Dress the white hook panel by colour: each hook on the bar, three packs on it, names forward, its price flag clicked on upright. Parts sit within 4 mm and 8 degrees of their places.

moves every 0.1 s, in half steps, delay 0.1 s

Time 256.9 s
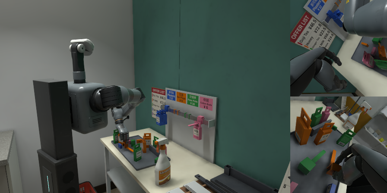C511 R457648599500600499546499411008t517530623i525563624m506545563r486543556e482556560 L434607661499598519400501493028t517484624i526424625m506456575r487460566e328568619

hold
R500500500
R500502500
R500508500
R500512500
R500512500
R500512500500502500500
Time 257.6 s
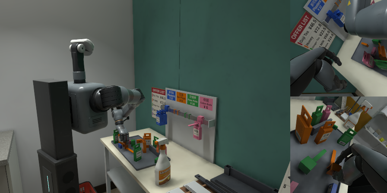C511 R457651599500600499546499411008t517530623i525563624m506545563r486543556e481557560 L434607661499598519400501493028t517484624i526424625m506456575r487460566e328568619

R500508500
R501504498
R501502498
hold
hold
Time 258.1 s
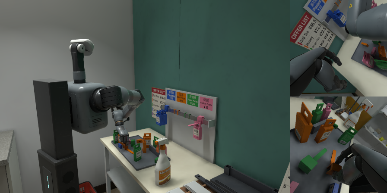C511 R457652599500600499545499411008t517530623i525563624m506545563r486543556e481558560 L434607661499598519400501493028t517484624i526424625m506456575r487460566e328568619

Rt501509498i499492497
Rt501503499i500497499
Rt500499500i500501500
Rt500498500i500501500
Rt500498500i500502500
Rt500498500i500502500
R500498500t500497500i500503500
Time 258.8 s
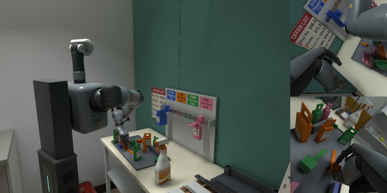C511 R457652599500600499545499411012t517527623i525566624m506545563r486543556e481558560 L434607661499598519400501493028t517484624i526424625m506456575r487460566e328568619

R500482500t500497500m500499504r500499504
R500466500499502502500t500497500i500502500m500498507r500499505
R502458501498514503500t500492500i500507500m500499508r500499505
R502458501496530507500t500492500i501508500m500500506r500499506
R503468502493550512500m500501505r500499505
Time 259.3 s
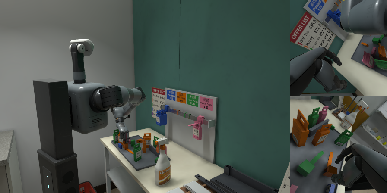C511 R457643599497600498535499406023t517519623i526574624m506543572r487541563e485554559 L434607661499598519400501493028t517484624i526424625m506456575r487460566e328568619

R503480502492564516500r500499504
R506486501493570519500m500500502
R507488500495572520500r500500501
R505490499499572521500e559516457
R504490498502570520500
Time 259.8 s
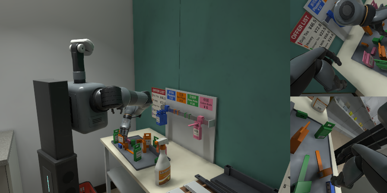C511 R457639600479598501473495404027t517517623i526576624m506544575r487540567e497560551 L434607661499598519400501493028t517484624i526424625m506456575r487460566e328568619

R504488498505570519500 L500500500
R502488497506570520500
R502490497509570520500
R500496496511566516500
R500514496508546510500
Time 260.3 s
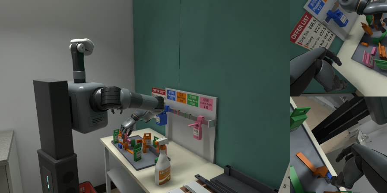C511 R458637600471592526418491443027t517517623i526576624m506544575r487540567e514564530 L435607661499598519400501493028t517484624i526424625m506456575r487460566e328568619

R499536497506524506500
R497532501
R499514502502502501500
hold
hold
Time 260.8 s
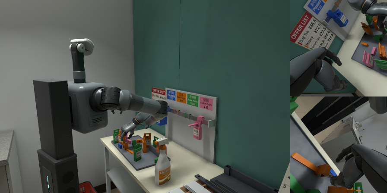C511 R458642600472591529415490448027t517517623i526576624m506544575r487540567e516568526 L434607661499598519400501493028t517484624i526424625m506456575r487460566e328568619

hold
hold
R500508500
R500516500
R498530499
